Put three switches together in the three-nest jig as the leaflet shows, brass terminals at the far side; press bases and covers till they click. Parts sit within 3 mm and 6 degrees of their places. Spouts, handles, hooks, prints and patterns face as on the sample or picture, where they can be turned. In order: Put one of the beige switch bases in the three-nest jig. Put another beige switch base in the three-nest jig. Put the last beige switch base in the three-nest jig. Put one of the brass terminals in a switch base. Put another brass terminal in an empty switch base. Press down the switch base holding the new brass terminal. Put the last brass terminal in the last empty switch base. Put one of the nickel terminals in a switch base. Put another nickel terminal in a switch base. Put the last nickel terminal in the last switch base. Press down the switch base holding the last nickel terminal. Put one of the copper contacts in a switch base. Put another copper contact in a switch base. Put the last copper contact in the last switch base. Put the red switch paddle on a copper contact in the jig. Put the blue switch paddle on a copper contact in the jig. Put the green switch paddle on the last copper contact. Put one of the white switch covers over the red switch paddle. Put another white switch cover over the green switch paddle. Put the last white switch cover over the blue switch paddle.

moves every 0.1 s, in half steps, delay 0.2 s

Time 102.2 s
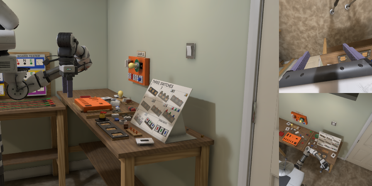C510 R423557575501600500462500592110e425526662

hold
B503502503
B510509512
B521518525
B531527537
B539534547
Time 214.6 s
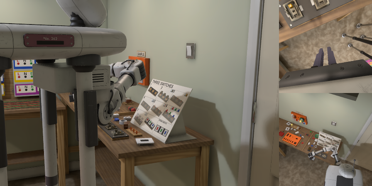C510 R423599647508600501526499403014e497533604

B499510496
B498512496
B498513495
B498516495
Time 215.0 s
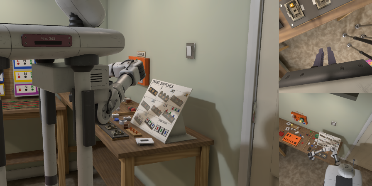C510 R422599650509600501525499403014e496533606

B498517494
B497519494
B497521493
B497523492
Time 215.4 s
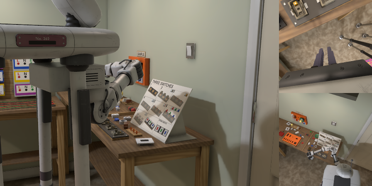C510 R420599654509600501524499403014e493533610

B497525491
B496527491
B496529490
B496530490
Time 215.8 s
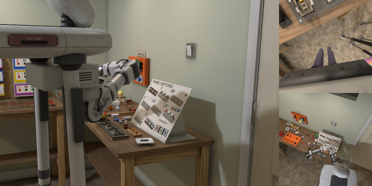C510 R417599662508600501521499402014e488533615

B496531489
B496533489
B495535488
B495536488
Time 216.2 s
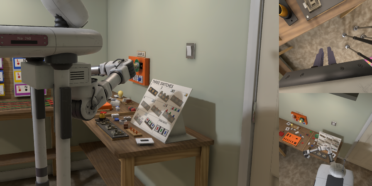C510 R413599669509600500519499402014e483533622

B495537487
B495538487
B495540486
B495542486
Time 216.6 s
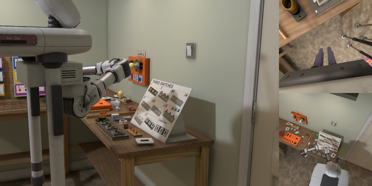C510 R409599680509600500515499401014e477533630

B495543485
B494543485
B494544485
B494545485
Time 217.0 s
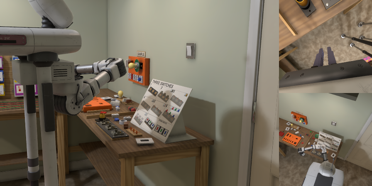C510 R405599692509600500511499401014e470533640

B494546484
B494547484
B494548484
B494548484
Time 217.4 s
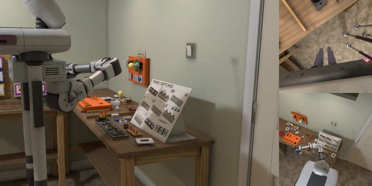C510 R400599706509600499507499400014e464533651

B494548483
B494549483
B494550483
B494550483
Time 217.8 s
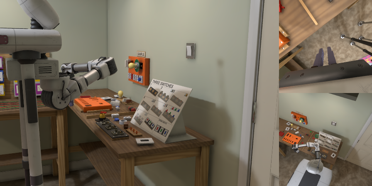C510 R397599720508600499502499400014e457533662

B494550483
B494549483
B493549483
B493550483
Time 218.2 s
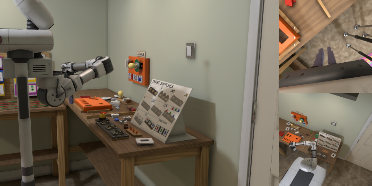C510 R393599736508600499497499400014e451533675

B494550483
B494550483
B494549483
B494548484
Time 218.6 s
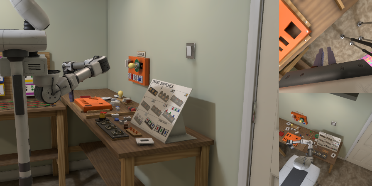C510 R391599753508600498492499400014e446533687

B494548484
B494547484
B494547484
B494546484
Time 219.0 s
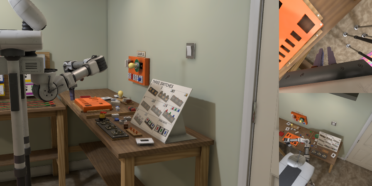C510 R389599766508600498488499401014e441533700

B494545484
B494544485
B494543486
B495543486
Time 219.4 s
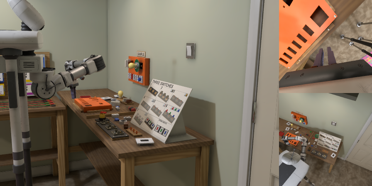C510 R388599782508600497483499402014e437533712

B495541486
B495540486
B495539486
B495538487
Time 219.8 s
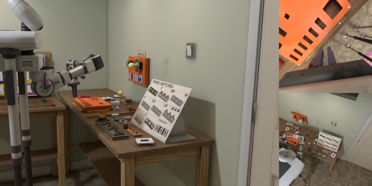C510 R388599794508600497479499402014e434533723

B495536488
B495534489
B496533489
B496531489
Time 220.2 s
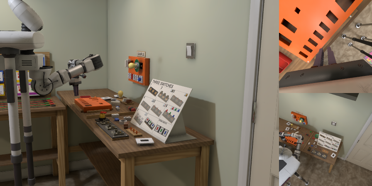C510 R388599806508600497476499403014e432533733

B496530489
B496528490
B497527491
B497525492
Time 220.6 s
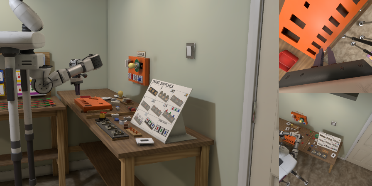C510 R389599816508600496472499404014e430533741

B497523492
B497521493
B497519493
B498517494
